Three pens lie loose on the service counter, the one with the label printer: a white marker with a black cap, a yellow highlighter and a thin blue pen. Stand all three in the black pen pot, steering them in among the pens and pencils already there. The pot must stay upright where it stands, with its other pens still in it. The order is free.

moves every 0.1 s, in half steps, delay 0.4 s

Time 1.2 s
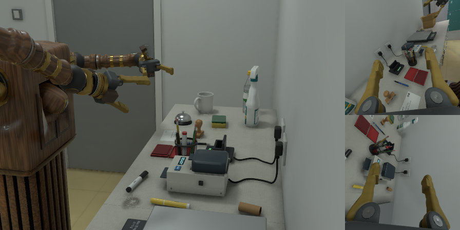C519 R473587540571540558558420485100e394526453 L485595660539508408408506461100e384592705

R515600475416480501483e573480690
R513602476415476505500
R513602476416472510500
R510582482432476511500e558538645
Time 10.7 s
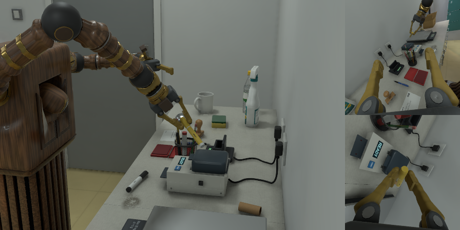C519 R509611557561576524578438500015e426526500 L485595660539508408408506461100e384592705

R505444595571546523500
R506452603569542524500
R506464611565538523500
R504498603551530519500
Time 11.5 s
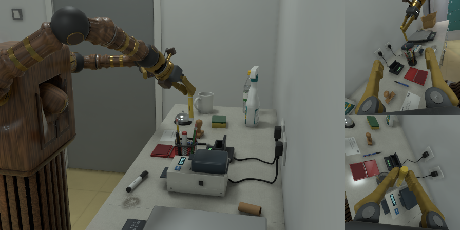C519 R513594588562563546567487427015e429529508 L485595660539508408408506461100e384592705

R485526501
hold
hold
hold
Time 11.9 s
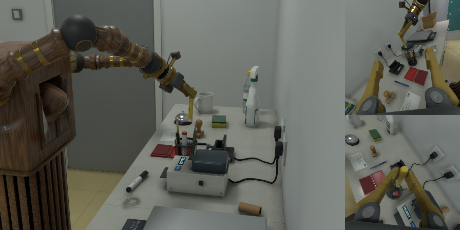C519 R515600597563560549562499422015e432534517 L485595660539508408408506461100e384592705

hold
R489518496e520542490
R489536494e528558485
R490560490e532572482
R488574489
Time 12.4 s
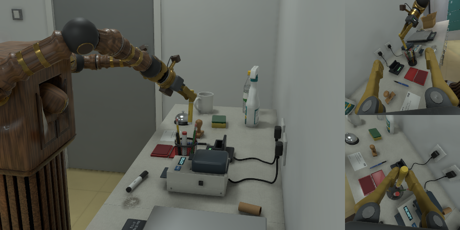C519 R515602597563560549562499422015e433536517 L485595660539508408408506461100e384592705

R486584489
R486588489
R486590489
R488588489
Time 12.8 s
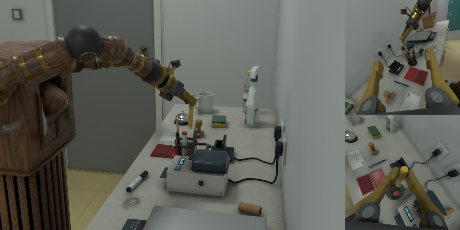C519 R515607597563560549562499422015e435541515 L485595660539508408408506461100e384592705

R488578489
R489566492500502500500
R489556494
R489548494
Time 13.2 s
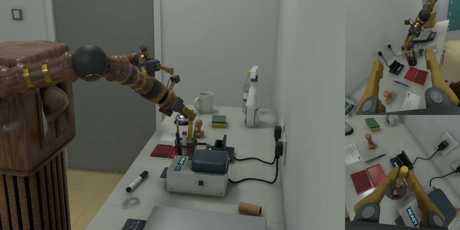C519 R514619595563560549562499422015e439552511 L485595660539508408408506461100e384591705

R489542494
R491536494
R491526496
R493516496500500500510
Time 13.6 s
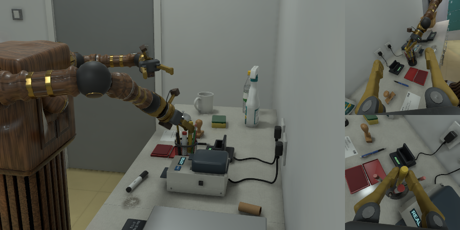C519 R514631594563560549562499421015e441563509 L485595660539508408408506461100e384591705

R492508498498500500509
hold
hold
hold
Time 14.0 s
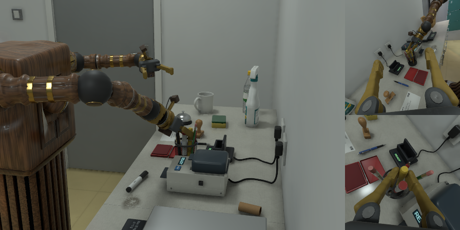C519 R514636594563560549562499421015e442568508 L485595660539508408408506461100e384591705

hold
hold
hold
hold
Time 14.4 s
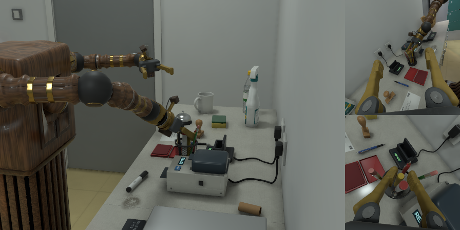C519 R514637594564560549562499421024e442569509 L485595660539508408408506461100e384591705

hold
R492486498 L495504485
R492468500 L492514468502502500490
R493440503 L489528443506504499500
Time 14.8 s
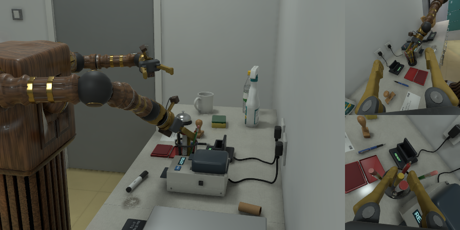C519 R514637594564560549562499421024e442569509 L485595660539508408408506461100e384591705

R491418502 L487540422514506501478
R484400491 L485552401524510501500
R473392474e478402489 L482560388536516501487
R459404443e475412454 L480566380547522501500
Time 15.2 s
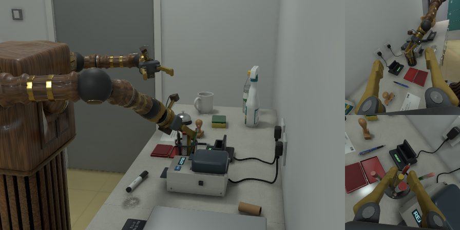C519 R514634594564560549562499421024e442567509 L485596657539509408408506462096e384592705

R443424417500504502503e472430425 L478568375553526501486
R433448397500510502500e471456402 L478568375555530501500
R427466387500516502509e468472396 L480568376555532503486
R424476382500522502500e466482397 L480568378553534503500
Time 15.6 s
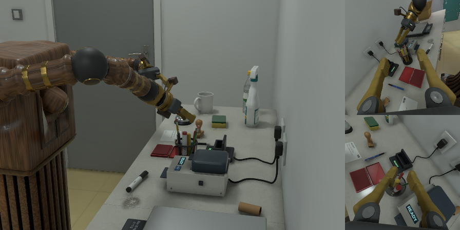C519 R512617592564559549562499421024e440554508 L483605642533522408406510469066e385589706

R424480380500524502510e461486402 L480568380552534505491
R424480380500526502500 L480570380552536505500
R424482380500526502511 L480570380552536505500
R424480380498526502500 L479570381550538506500
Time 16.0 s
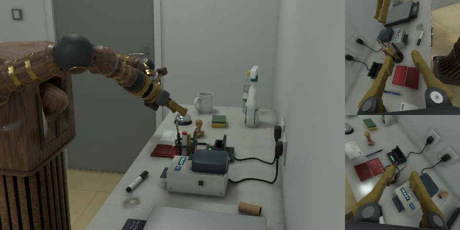C519 R503608576566559546557499418036e434543492 L481617622518549415402516489042e398581706

R424482380498526502505 L479572383550536506500
R424480380498526500500 L480578386545536507500
R426480383500524500500 L480580388540532506500
R430482392500520500500 L482580400530524504500
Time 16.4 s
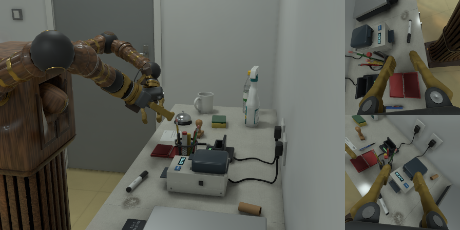C519 R491605557572559536545500411056e426539476 L479628602500571430402513513035e423568699

R438484406500514500500 L482574417518516502500
R450488426 L487562442510508500500e559540402
R464490448 L491548463
R478496469500504502500 L494530480
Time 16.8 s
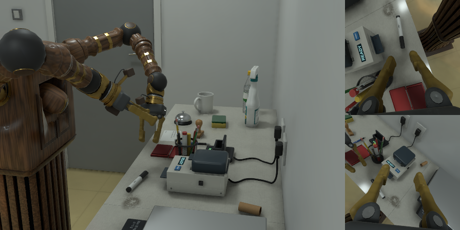C519 R480601538576559526533499406060e415537461 L476641584485586450406503534035e449555675

L496516491
R493500496
hold
hold
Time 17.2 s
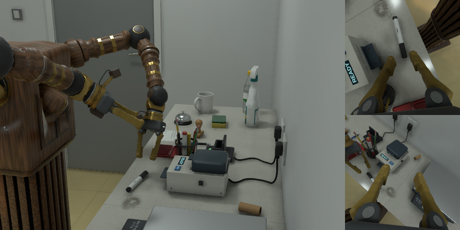C519 R473599526578559523529499404060e402537450 L475651575482588457408500539035e459557658

hold
hold
R497498504 L496498501
L494498501
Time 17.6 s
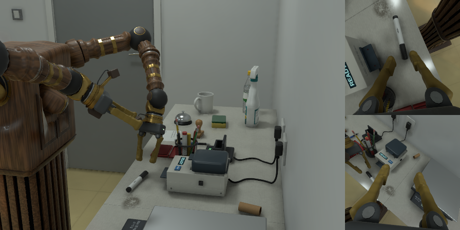C519 R472599525577559522528500404060e400537449 L474652574482588457408500539035e460558656

hold
hold
L496498501500500500500
hold
hold
